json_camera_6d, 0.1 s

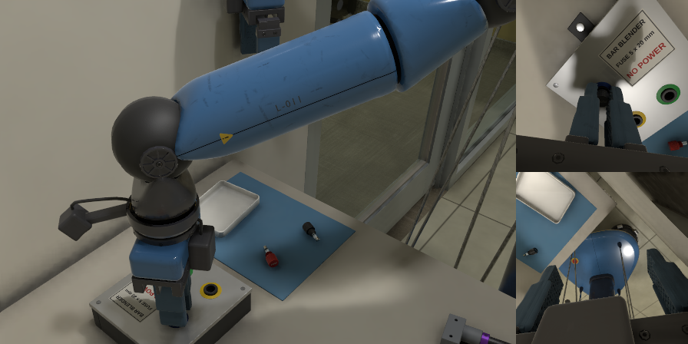R 0 -161 849, -1 80 59, -23 -58 78, 94. L -91 150 653, 0 80 60, 13 -59 79, 13. Camera 1369, 1 -80 -59
{"right": {"position": [0.000, -0.161, 0.849], "rotation": [-0.974, 0.132, -0.187, -0.228, -0.580, 0.782], "gripper": 0.094}, "left": {"position": [-0.091, 0.150, 0.653], "rotation": [-0.992, -0.078, 0.102, 0.128, -0.594, 0.795], "gripper": 0.013}}

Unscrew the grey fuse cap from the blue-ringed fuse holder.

{"right": {"position": [0.000, -0.161, 0.849], "rotation": [-0.974, 0.132, -0.187, -0.228, -0.580, 0.782], "gripper": 0.094}, "left": {"position": [-0.091, 0.150, 0.653], "rotation": [-0.993, -0.074, 0.096, 0.121, -0.594, 0.795], "gripper": 0.028}}
